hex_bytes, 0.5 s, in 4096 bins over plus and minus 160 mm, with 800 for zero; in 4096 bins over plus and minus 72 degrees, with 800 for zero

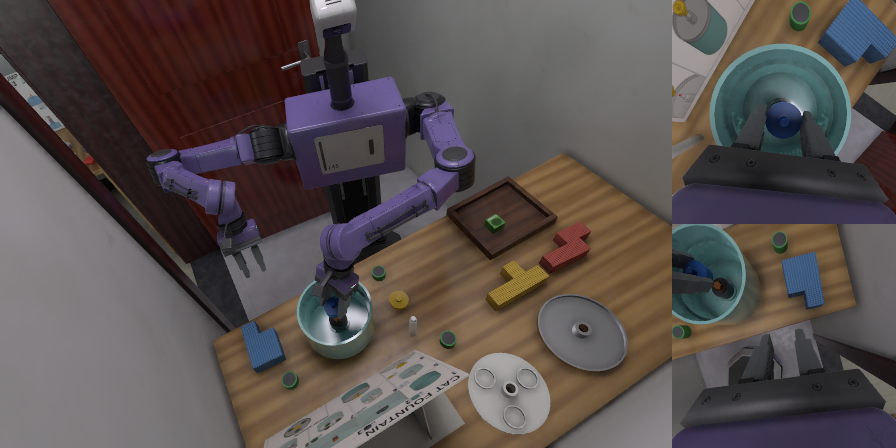R -322 800 490, 14 92 -37, -93 0 -36, 32. L -127 866 404, -22 94 -28, -78 0 63, 47. Base. Camera 983, -11 79 60, 99 14 0

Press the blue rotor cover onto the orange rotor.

800800800800800800A967998038F68008008009B8800800800
